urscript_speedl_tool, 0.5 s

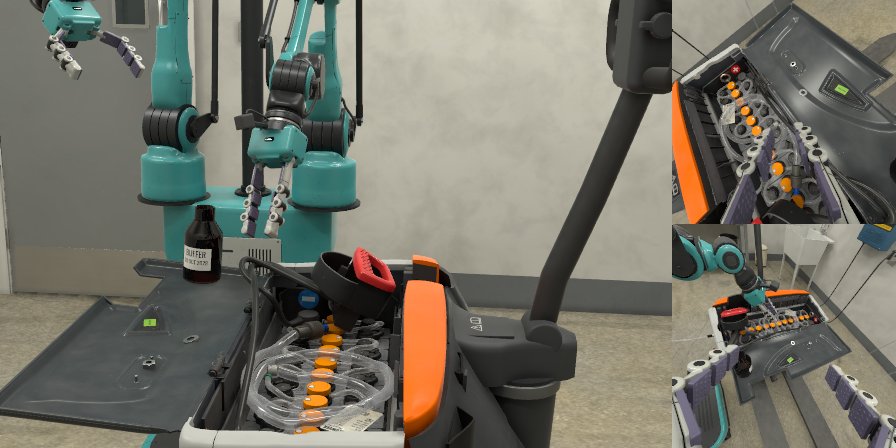R -381 121 1453, 59 63 -50, -63 -3 -78, 116. L -112 339 1299, -16 84 -52, -87 14 48, 30. Camera 502, 0 25 97, 100 -2 0

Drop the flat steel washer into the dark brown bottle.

speedl(in_tool([0.000, 0.000, 0.000, 0.00, 0.00, 0.00]), a=5) # right
rq_move(0) # right
speedl(in_tool([0.084, 0.078, 0.191, 0.02, -0.23, 0.17]), a=5) # left
rq_move(188) # left
